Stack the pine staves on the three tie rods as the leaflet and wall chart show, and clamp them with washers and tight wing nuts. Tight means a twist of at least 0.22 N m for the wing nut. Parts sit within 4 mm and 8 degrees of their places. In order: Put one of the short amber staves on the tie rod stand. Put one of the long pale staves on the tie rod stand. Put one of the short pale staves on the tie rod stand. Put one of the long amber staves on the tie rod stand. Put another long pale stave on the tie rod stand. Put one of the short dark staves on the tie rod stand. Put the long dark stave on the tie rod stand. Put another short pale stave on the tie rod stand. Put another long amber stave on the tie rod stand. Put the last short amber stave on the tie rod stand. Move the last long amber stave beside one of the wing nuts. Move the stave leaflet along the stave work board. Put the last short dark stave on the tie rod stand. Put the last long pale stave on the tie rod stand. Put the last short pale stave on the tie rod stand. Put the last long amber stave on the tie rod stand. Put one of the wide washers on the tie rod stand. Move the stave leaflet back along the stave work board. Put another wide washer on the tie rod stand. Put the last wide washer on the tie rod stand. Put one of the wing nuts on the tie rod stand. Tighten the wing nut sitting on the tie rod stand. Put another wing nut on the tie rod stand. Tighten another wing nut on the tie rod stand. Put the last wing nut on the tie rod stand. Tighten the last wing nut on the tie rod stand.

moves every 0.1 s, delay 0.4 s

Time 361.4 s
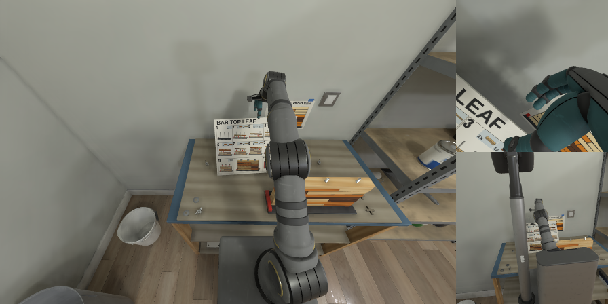C547 R537602407500600501497499600049t513508604i518570605m503570605e534566303 E500547

R493502483
R486507468
R479514455
R476522447
R474527443
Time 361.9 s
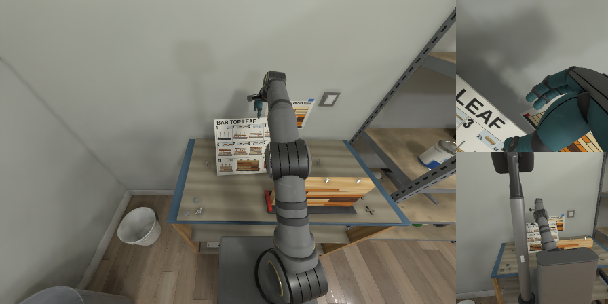C547 R536602406500600501497499600049t513508604i518570605m503570605e534566302 E500547

R474529442
R473531443
R471532445
R468534448
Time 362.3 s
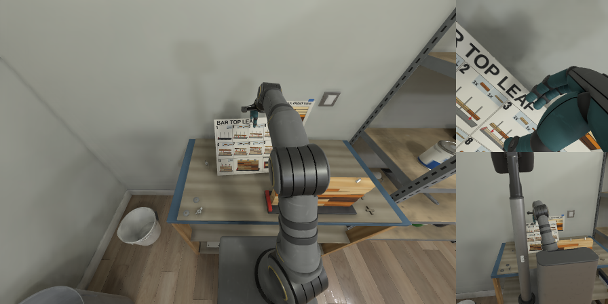C547 R529608389500600502497498600049t513508604i518570605m503570605e533554284 E500547

R465535451499501500500
R462536454
R460537457499502500500
R458538460
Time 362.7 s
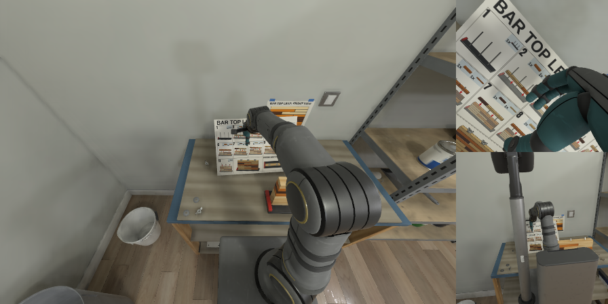C547 R519618371500600502497498600049t513508604i518570605m503570605e537549270 E500547

R456539464498502501500
R454539467
R453540470
R451541472499501500500
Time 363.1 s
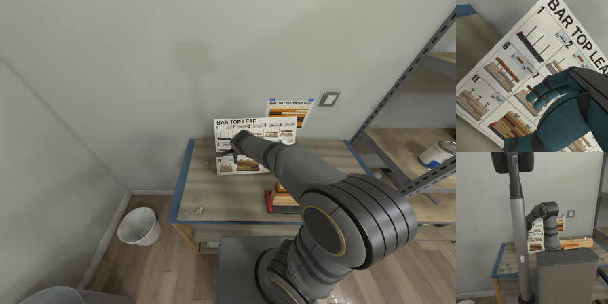C547 R506630356501600502498498600049t513508604i518570605m503570605e539549265 E500547

R451541474
R450541476
R450540476500501501500
R450540476e452521505
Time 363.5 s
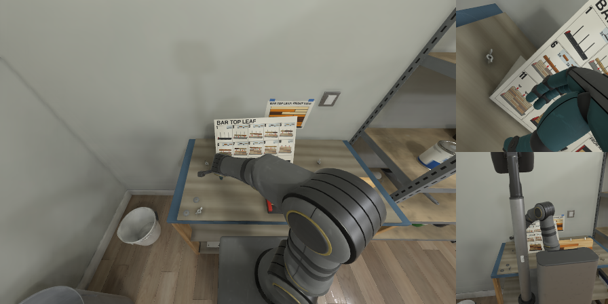C547 R492642346500600501500499600049t513508604i518570605m503570605e534549267 E500547

R455538478
R463534483
R476525489
R487514494
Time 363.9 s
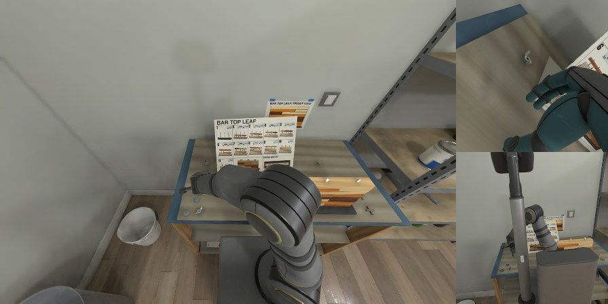C547 R475656338501600500501500600049t513508604i518570605m503570605e520553272 E500547

hold
R500501500
hold
hold
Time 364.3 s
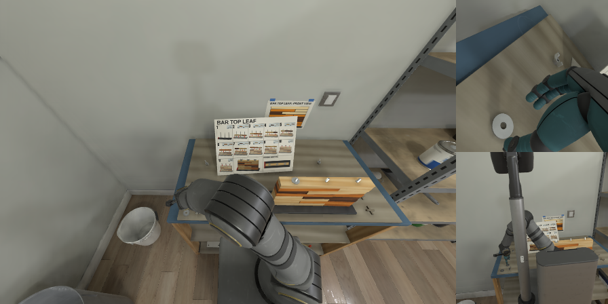C547 R464667332500600500501500600049t513508604i518570605m503570605e507560273 E500547

hold
hold
R501499501
hold
hold
R502499501
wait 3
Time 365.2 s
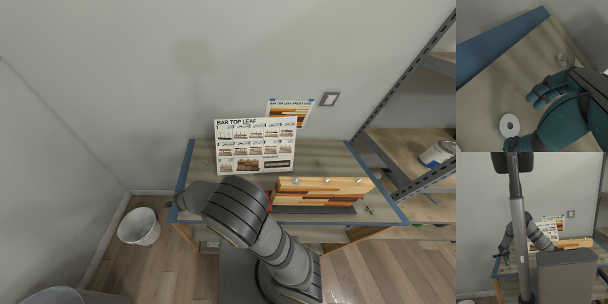C547 R463667332500600500501500600049t513508604i518570605m503570605e505561273 E500547

hold
Rt499498500i499503500m500496498
Rt500492501i498509501m500484491
Rt499486500i496515500m501469473
Rt500484498i496514498m502472466
Ri497510497m502484468
Rm501495482
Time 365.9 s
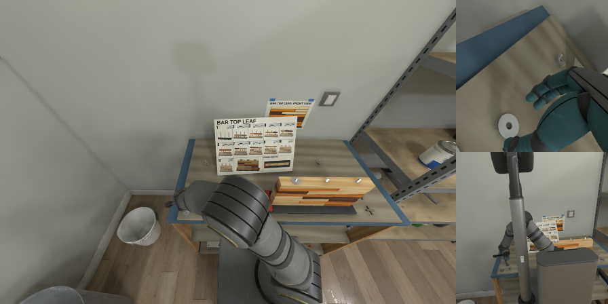C547 R463667332500600500501500600050t513507605i517571606m503568604e505561273 E500547

hold
Rm500500497
Rt500499500
Rm500500499
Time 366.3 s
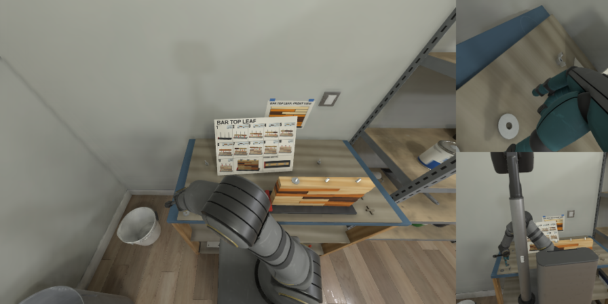C547 R463667332500600500501500600057t512492604i513585605m505538571e505561273 E500547

hold
hold
hold
hold
Ri500503499
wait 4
R500502501t500508502i500497501
R500505500t500511499i499492499
R500508500t500515493i500488493
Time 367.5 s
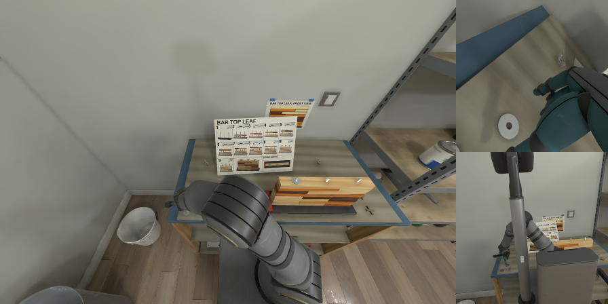C547 R463667332500600500501500600060t513489603i513587604m505537562e505561273 E500547

R500510500t500513488i500488489
R500512500t500510488i500490487
R501513500t500505495i500495496
R501514500t500505499i500496500m500500499
R501514500t500500499i500500498m499500500
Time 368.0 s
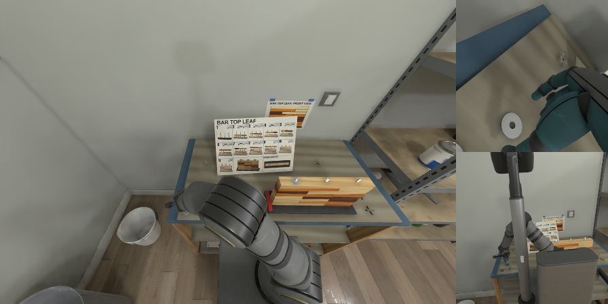C547 R463669332500600500501500600041t513503600i513575602m505537562e504562273 E500547

R501513500t500502498i500499497m500500501
R501511501i500499497m500500501
Rt500502499i500498499
Rt501509498i502490498m500500498
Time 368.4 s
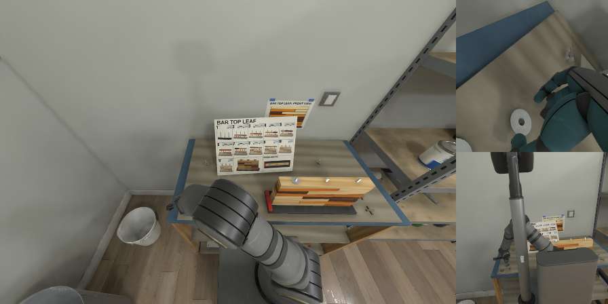C547 R463674332500600500501500600028t513511593i513568594m505537562e500565273 E500547

R501501500t500502500i500499500m500500499
Rt500503500i500497500m500500498
Rt500496500i499504501m500500501
Rt500496500i499504501
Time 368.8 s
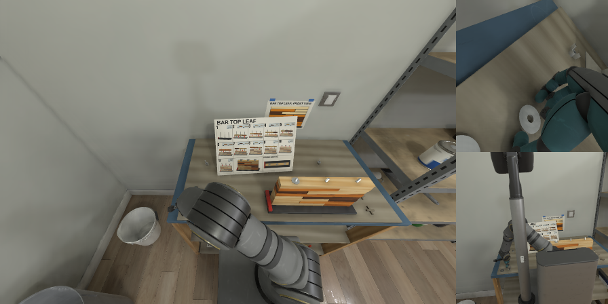C547 R463677332500600500501500600025t513514590i513565591m505537563e498567273 E500547

Rt500495500
R501501501i499504501
R501502501
Rt501498500
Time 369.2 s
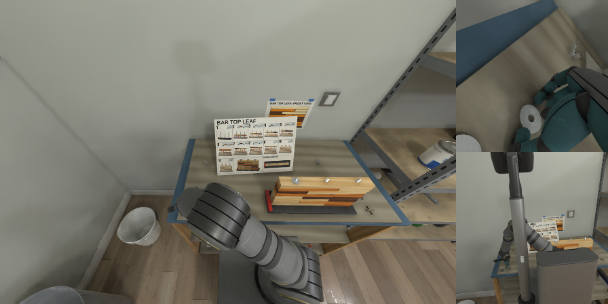C547 R462677332500600500501500600022t513515590i514563591m505537562e498567273 E500547

hold
hold
Rt502499500
Ri499503501
hold
hold
Rt502499501i499502502
hold
Rt502499500
Rt502500500
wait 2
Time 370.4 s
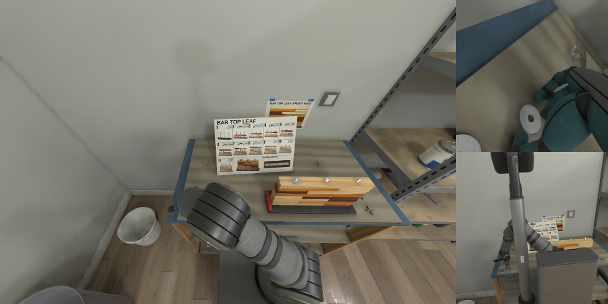C547 R462677332500600500501500600027t514512590i513566591m505537563e498567273 E500547

hold
hold
hold
Ri500502501
hold
Rt500501499
hold
Rt499501500
Rt498500500
hold
Rt498500501
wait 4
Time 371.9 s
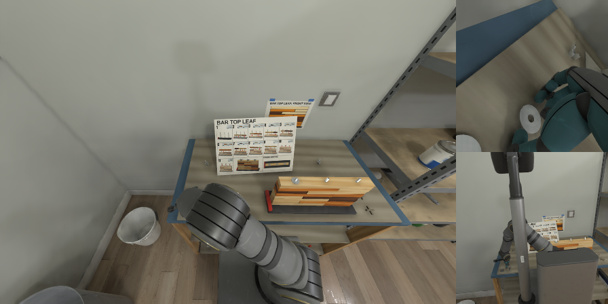C547 R462677332500600501501499600026t514513590i513566591m505537563e498567273 E500547

Ri499501502
Rt499499500
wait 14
Ri500502501
hold
hold
hold
Rt501500500
hold
Rt501501500
hold
hold
hold
hold
hold
hold
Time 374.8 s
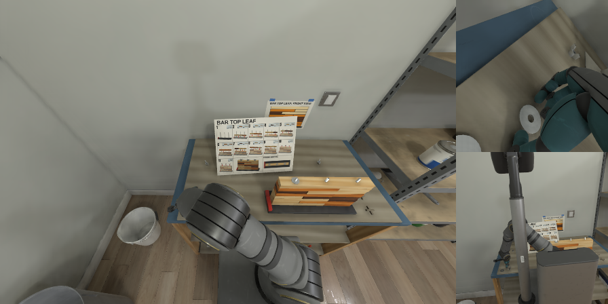C547 R462677332500600501501499600025t513513590i513566591m505537563e498567273 E500547

Rt499500500
hold
R501501500
R501500500
R501497500
R501494501
R501491501499500500500
R501488501i500499499
R501486500
R501484501
R501483501i500499500
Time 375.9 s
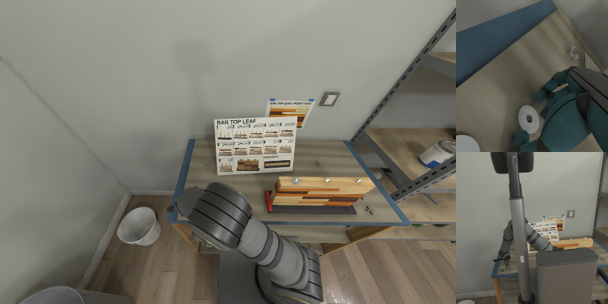C547 R463676332500600500501500600026t513513590i513567593m505537563e499566273 E500547

R501483501
R501488500
hold
hold
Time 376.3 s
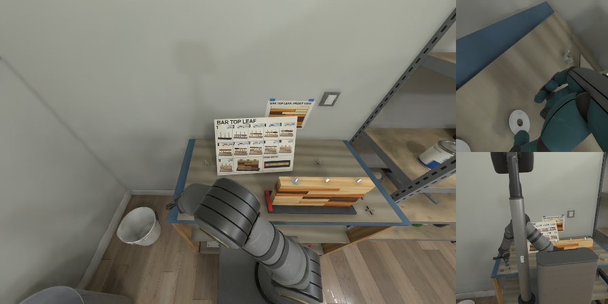C547 R463671332500600500501500600026t513513590i513566592m505537563e502564273 E500547

hold
hold
hold
hold
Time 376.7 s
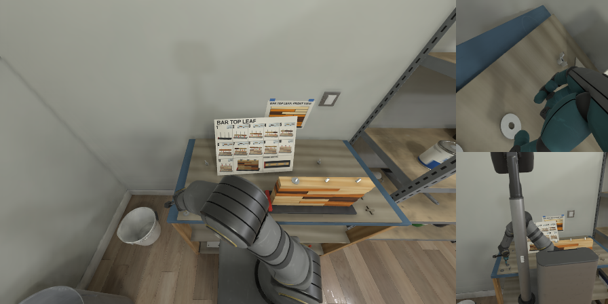C547 R462668332500600500501500600025t513513590i513566592m505537563e505561273 E500547

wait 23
R501498500
hold
R501498501
hold
R501499501
hold
hold
R501508500
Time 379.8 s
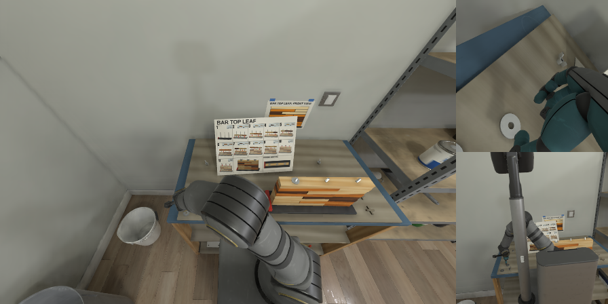C547 R462667332500600500501500600025t513513590i513566592m505537563e505561273 E500547

R501517500
R501524500
R501524501
R501519500
R501513501
hold
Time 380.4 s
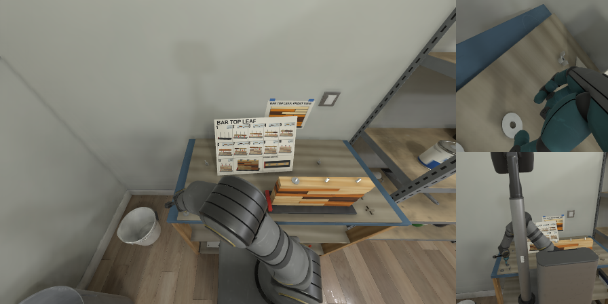C547 R462671332500600500501500600025t513513590i513566592m505537563e502564273 E500547

hold
hold
hold
Ri500501500
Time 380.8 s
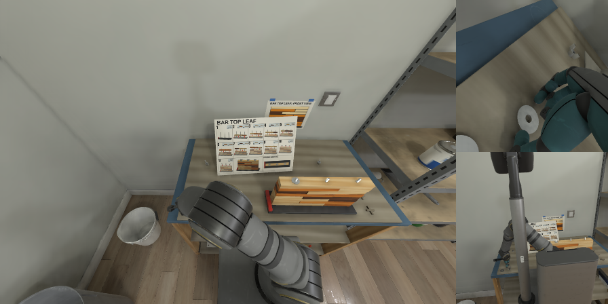C547 R463677332500600500501500600025t513513590i513566592m505537563e499566273 E500547

hold
hold
Rt501504500i500495501
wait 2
Ri501495500
Rt501502500i501495500
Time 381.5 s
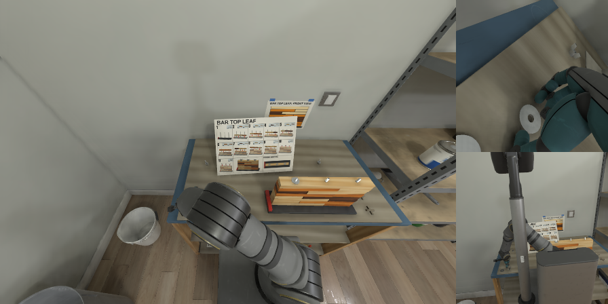C547 R462677332500600500501500600025t513514590i513566591m505537563e498567273 E500547

Ri501495500
Rt500503500i500495500
Rt500503500i500495500
Rt500499500i499500500
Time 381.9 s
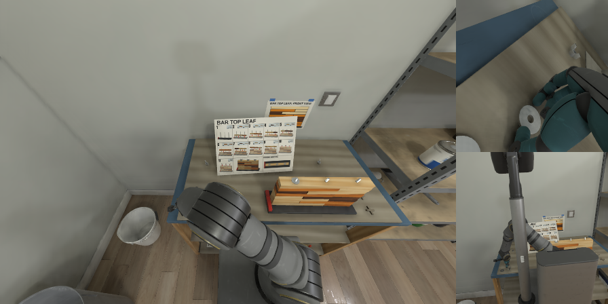C547 R462677332500600500501500600018t514518590i514559591m505537563e498567273 E500547

Rt500502499i500498499m500500498
Rm500500497
R501499500t500503499i500497499
R501498500m500500497
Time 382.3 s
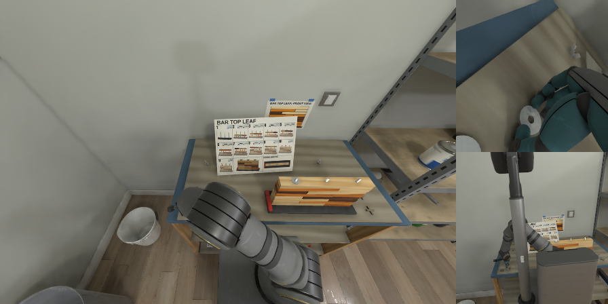C547 R462677332500600500501500600015t514519591i514556592m505537563e498567273 E500547

R501495500m500500497
R501491501
R501489501
R501487501
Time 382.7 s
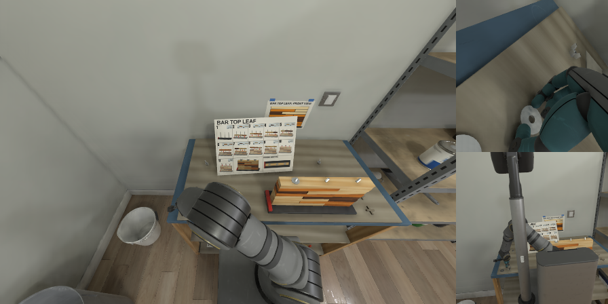C547 R462677332500600500501500600015t514520591i514557591m505537559e499567273 E500547

R501486500
R501484500
R501483501
R501484501
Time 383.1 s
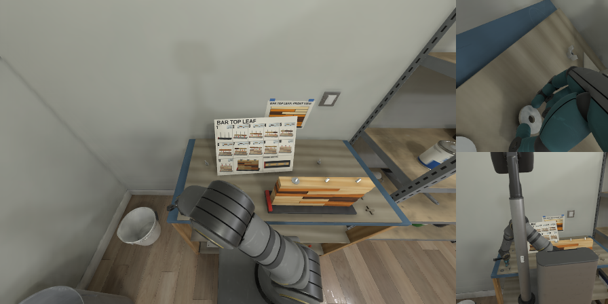C547 R462674332500600500501500600014t514520591i514557591m505537557e501565273 E500547

R501488501
R501493500
hold
hold
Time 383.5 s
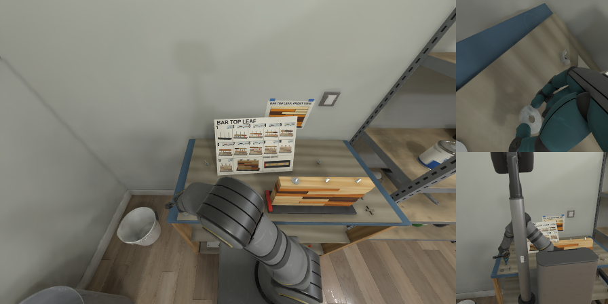C547 R462669332500600500501500600014t514520591i514557591m505537557e503563273 E500547

hold
R506489504
R513479508
R527470516
R539470523
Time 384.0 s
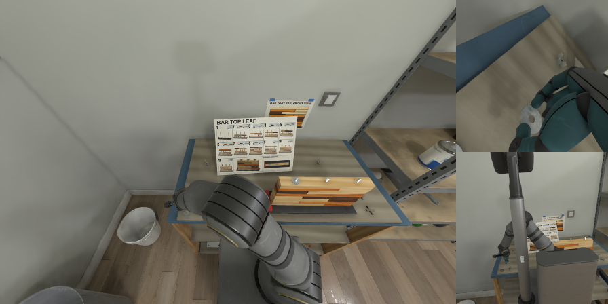C547 R462667331500600500501500600014t514520591i514557591m505537557e505561273 E500547

R550473529
R554478532
R557483533
R557486533
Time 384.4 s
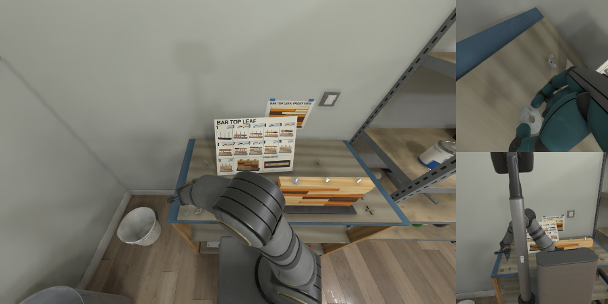C547 R467661335500600500501500600014t514520591i514557591m505537557e510558273 E500547

R558487533
R559487532
R560487530
R561486527501500500500
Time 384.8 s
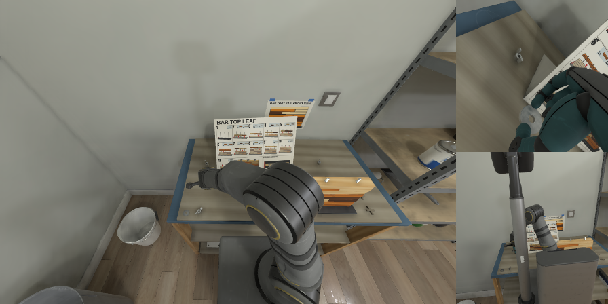C547 R487653346500600500501500600014t514520591i514557591m505537557e523553273 E500547

R561485523
R563483519
R563481513
R564480508
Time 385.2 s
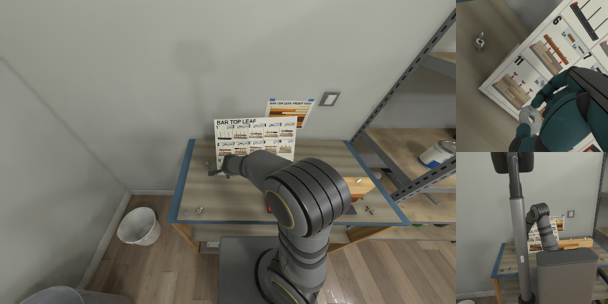C547 R504649355500600499501501600014t514520591i514557591m505537557e529552274 E500547

R564478501
R564477495
R562476489
R561476484
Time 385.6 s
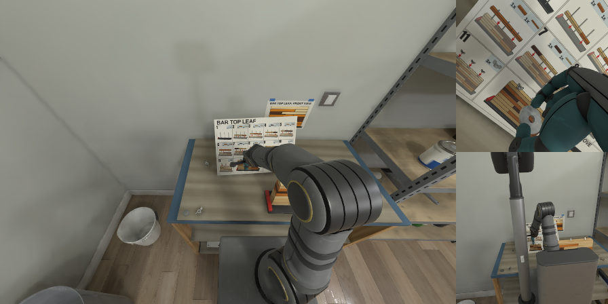C547 R524644361499600500501500600014t514520591i514557591m505537557e536550273 E500547

R559476479500500500500
R557476475
R555475472
R554475469
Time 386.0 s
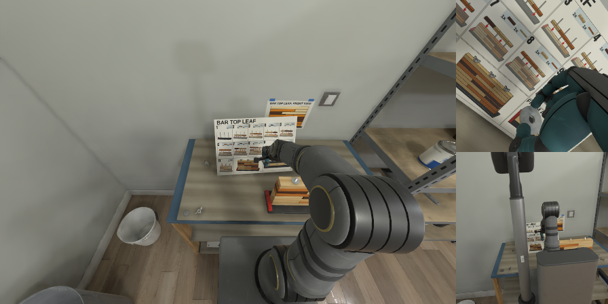C547 R545636360500600501501499600014t514520591i514557591m505537557e542549268 E500547

R553475468
R553475467
R553476466500500500500
R553478466
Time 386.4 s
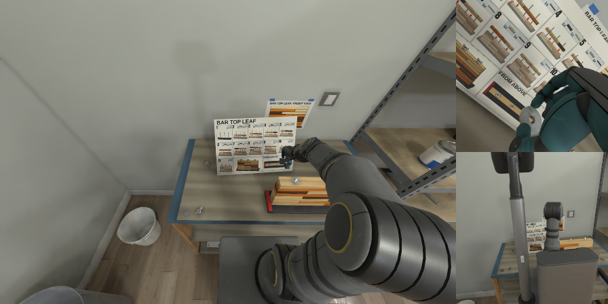C547 R566627350499600501501499600014t514520591i514557591m505537557e544548257 E500547

R553484465
R552491467
R543503472
R531514480
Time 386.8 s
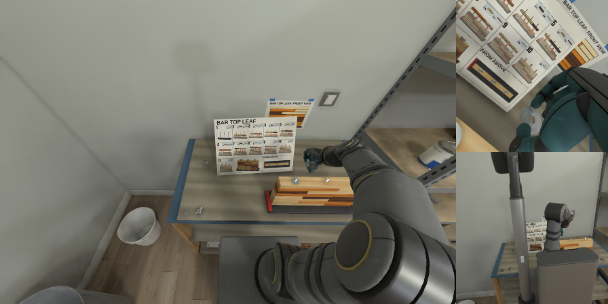C547 R582620340499600502501498600014t514520591i514557591m505537557e544549252 E500547

R518514489
hold
hold
hold
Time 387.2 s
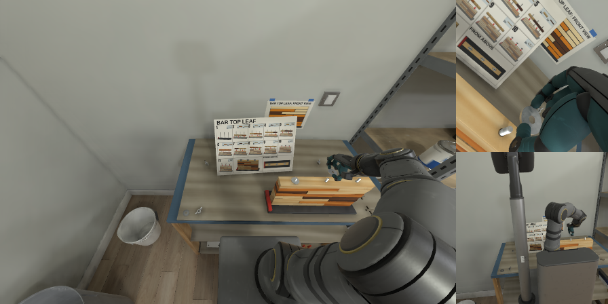C547 R599618329499600502501498600014t514520591i514557591m505537557e546549253 E500547

hold
hold
Rt499501500i501496499m500500499
R499501501
hold
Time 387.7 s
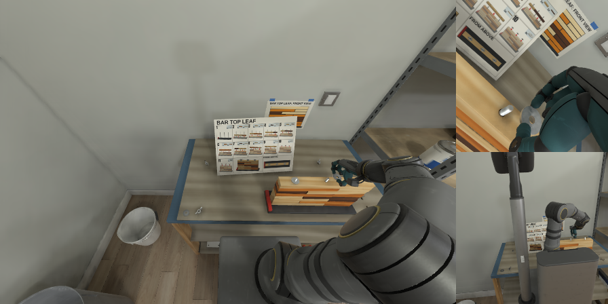C547 R601621327499600501501499600014t514520591i514557591m505537557e546548255 E500547

hold
hold
R500500501
hold
hold
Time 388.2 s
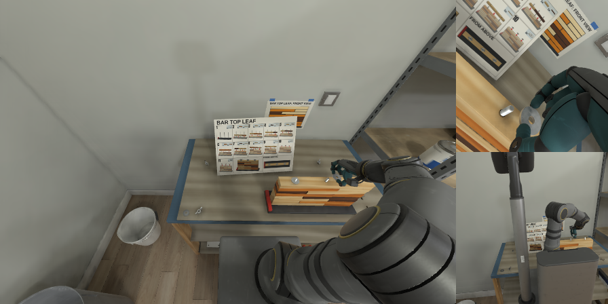C547 R601621327499600501501499600014t514520591i515556592m505537556e546549255 E500547

R494501503499500498500
R488502505499500495500
R485505505498500494500
R487507504
R492507503499500497500
R496506502
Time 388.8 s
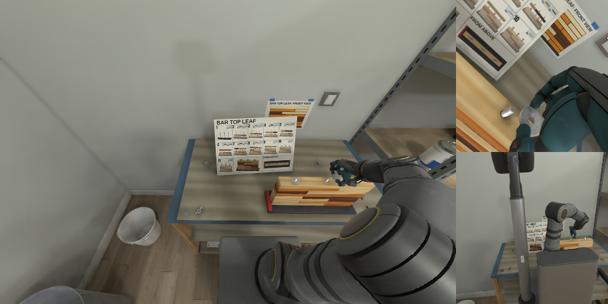C547 R599621328501600501501499600014t514520591i515556592m505537556e546549253 E500547

R499505501
R500504501
R501504501
R501504501
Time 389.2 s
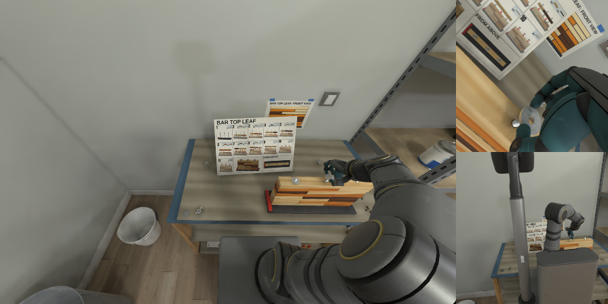C547 R596623329506600499501500600014t514520591i515556592m505537556e545549251 E500547

hold
R500502501
hold
hold
